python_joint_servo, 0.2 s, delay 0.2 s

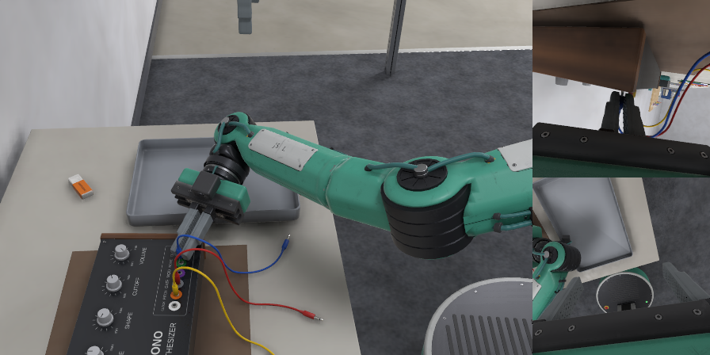R joints 105 17 -93 65 -78 97 -132, 711 -91 303, 0 0 -100, 0 -100 0, 110. L joints 73 11 -94 56 17 -109 -65, 778 244 74, 33 88 -34, -94 35 -1, 7. Torso joints 607. Camera 602 846 732, 7 -76 -64, -100 -9 0
right.servo_j([1.828, 0.303, -1.621, 1.134, -1.362, 1.698, -2.303])
right.gripper.move(0.110)
left.servo_j([1.271, 0.196, -1.633, 0.983, 0.293, -1.895, -1.137])
left.gripper.move(0.007)
torso.move(0.607)

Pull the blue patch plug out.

right.servo_j([1.828, 0.303, -1.621, 1.132, -1.362, 1.698, -2.304])
left.servo_j([1.266, 0.193, -1.632, 0.980, 0.294, -1.891, -1.135])
left.gripper.move(0.006)
